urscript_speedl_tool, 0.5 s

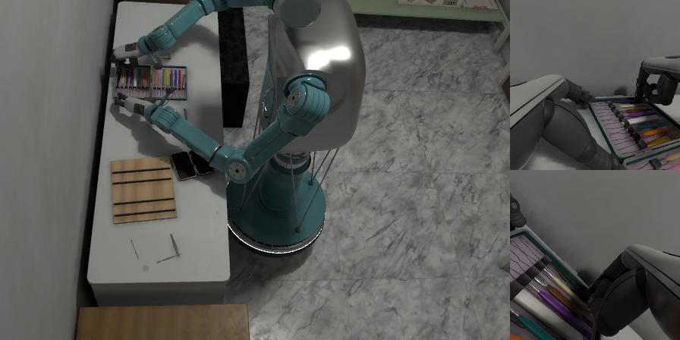R -307 1402 1371, -28 96 7, -96 -27 -8, 0, tips 21 44 81, 18 47 124, 6 43 75. L -232 1398 1240, -10 57 81, 99 8 6, 96, tips 15 12 123, 21 -106 124, 4 -106 126. Base. Camera 1598, 10 82 57, 99 -13 0

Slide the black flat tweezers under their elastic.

speedl(in_tool([0.060, 0.001, -0.003, 0.00, 0.00, 0.00]), a=5) # right
rq_move(255) # right
set_thumb([0.000, 0.000, 0.000]) # right
set_index([0.000, 0.000, 0.000]) # right
set_middle([0.000, 0.000, 0.000]) # right
speedl(in_tool([0.000, 0.000, 0.000, 0.00, 0.00, 0.00]), a=5) # left
rq_move(0) # left
set_thumb([0.000, 0.000, 0.000]) # left
set_index([0.000, 0.000, 0.000]) # left
set_middle([0.000, 0.000, 0.000]) # left
set_base([0.000, 0.000, 0.000])
